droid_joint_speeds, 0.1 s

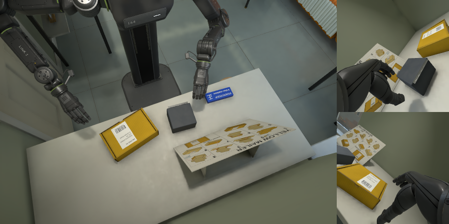R joints 58 108 -90 125 -5 1 92, 395 -382 936, 32 22 -92, 90 23 37, 81, tips 12 -10 103, 18 88 105, 3 89 106, -11 90 102, -23 88 86. L joints 8 38 -27 130 25 -58 17, 460 112 899, 30 -17 -94, -80 49 -35, 53, tips 13 -6 104, 17 -72 106, 3 -72 105, -11 -72 102, -23 -74 91. Torso joints 721. Base. Camera 834 -171 1740, -36 14 -92, 36 93 0

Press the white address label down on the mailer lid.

[0.03, 0.02, -0.03, 0.01, 0.00, 0.01, -0.01, 0.00, 0.000, 0.000, 0.000, 0.000, 0.000, 0.000, 0.000, 0.000, 0.000, 0.000, 0.000, 0.000, 0.000, 0.000, 0.000, -0.01, 0.00, 0.00, 0.02, -0.01, -0.01, 0.01, 0.35, 0.000, 0.000, 0.000, 0.000, 0.000, 0.000, 0.000, 0.000, 0.000, 0.000, 0.000, 0.000, 0.000, 0.000, 0.000, 0.000, 0.000, 0.000, 0.00]
